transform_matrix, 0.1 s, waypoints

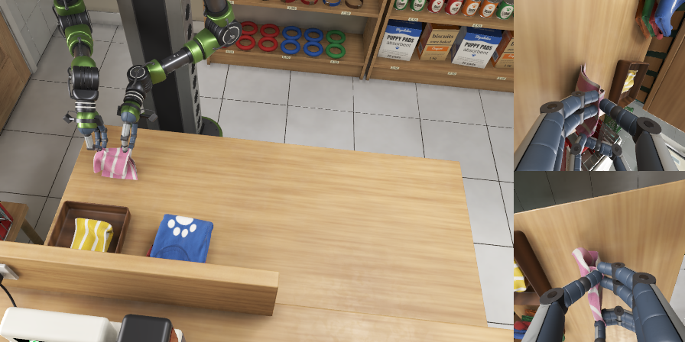R 468 -34 97, 14 13 -98, -99 -2 -14, 0, tips 0 -5 141, 12 6 144, -12 7 144. L 464 57 108, 72 -4 -69, 69 13 71, 0, tips 0 8 143, 12 -9 145, -12 -9 145. Base. Camera 1303 588 1356, -55 -6 -83, -17 99 4
right matrix: 0.033 -0.990 0.139 0.468 -0.992 -0.015 0.126 -0.034 -0.123 -0.142 -0.982 0.097; gripper: 0.000; thumb: 0.000 -0.005 0.141; index: 0.012 0.006 0.144; middle: -0.012 0.007 0.144
left matrix: -0.063 0.690 0.721 0.464 0.991 0.130 -0.038 0.057 -0.120 0.712 -0.692 0.108; gripper: 0.000; thumb: 0.000 0.008 0.143; index: 0.012 -0.009 0.145; middle: -0.012 -0.009 0.145
base: 0.000 0.000 0.000

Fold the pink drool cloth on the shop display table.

right matrix: 0.035 -0.989 0.147 0.469 -0.992 -0.017 0.125 -0.035 -0.121 -0.150 -0.981 0.096; thumb: 0.000 0.007 0.135; index: 0.012 -0.005 0.139; middle: -0.012 -0.004 0.139
left matrix: -0.064 0.690 0.721 0.464 0.991 0.131 -0.037 0.057 -0.119 0.712 -0.692 0.108; thumb: 0.000 -0.005 0.136; index: 0.012 0.002 0.140; middle: -0.012 0.002 0.140
base: 0.000 0.001 0.000
